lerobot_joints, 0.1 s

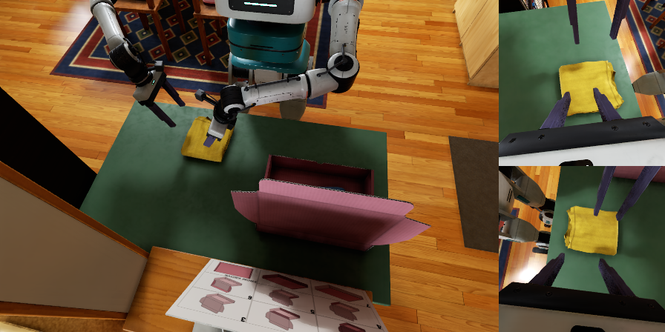R joints 86 74 -96 113 -76 68 -54, 396 -264 98, -1 38 -93, 100 -3 -2, 85. L joints 79 8 -89 76 95 -66 -27, 456 -120 82, -10 -43 -90, -100 4 9, 57. Torso joints 328. Base. Camera 986 180 903, -46 -15 -87, -22 97 -5
{"right_j1.pos": 86.1, "right_j2.pos": 73.8, "right_j3.pos": -95.9, "right_j4.pos": 112.6, "right_j5.pos": -76.3, "right_j6.pos": 68.5, "right_j7.pos": -53.8, "right_grip.pos": 67, "left_j1.pos": 78.9, "left_j2.pos": 7.5, "left_j3.pos": -88.8, "left_j4.pos": 76.0, "left_j5.pos": 95.0, "left_j6.pos": -66.0, "left_j7.pos": -26.5, "left_grip.pos": 44, "t1.pos": 327.8, "forward.pos": 0.0, "left.pos": 0.0, "turn_left.pos": 0.0}

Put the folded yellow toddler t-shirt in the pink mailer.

{"right_j1.pos": 86.8, "right_j2.pos": 77.9, "right_j3.pos": -94.4, "right_j4.pos": 111.3, "right_j5.pos": -74.0, "right_j6.pos": 71.9, "right_j7.pos": -58.8, "right_grip.pos": 63, "left_j1.pos": 80.5, "left_j2.pos": -0.9, "left_j3.pos": -89.8, "left_j4.pos": 63.4, "left_j5.pos": 95.2, "left_j6.pos": -70.6, "left_j7.pos": -29.1, "left_grip.pos": 35, "t1.pos": 327.8, "forward.pos": 0.2, "left.pos": 0.0, "turn_left.pos": 0.0}
